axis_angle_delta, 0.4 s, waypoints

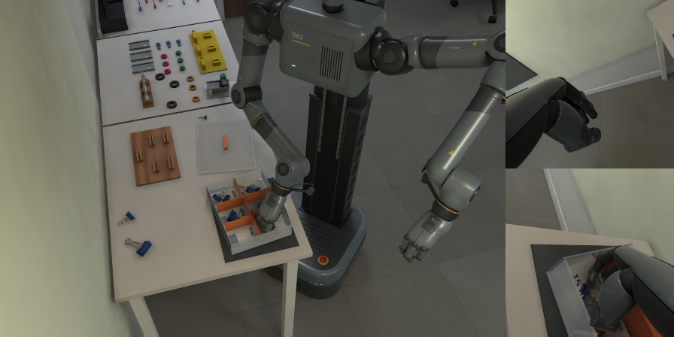R 434 23 17, -6 -11 -99, 100 -6 -6, 10, tips 16 27 108, 25 62 109, 6 44 68, -13 41 60. L 463 470 261, -1 -1 -100, -96 28 1, 15, tips 17 -31 123, 25 -63 125, 6 -63 125, -13 -41 67. Base. Camera 1275 521 1383, -56 -37 -74, -53 85 -3

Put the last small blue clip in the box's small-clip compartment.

right position: -0.1 -0.5 4.9; rotation: 0.45 -0.51 -0.73 0.7; gripper: 0.9; thumb: 0.1 0.2 0.0; index: 0.0 0.0 0.0; middle: 0.0 0.0 0.5; ring: 0.0 -0.1 0.5
left position: 0.0 0.0 0.0; gripper: 1.5; thumb: 0.0 0.0 0.0; index: 0.0 0.0 0.0; middle: 0.0 0.0 0.0; ring: 0.0 0.0 0.0
base: 0.1 0.0 0.0
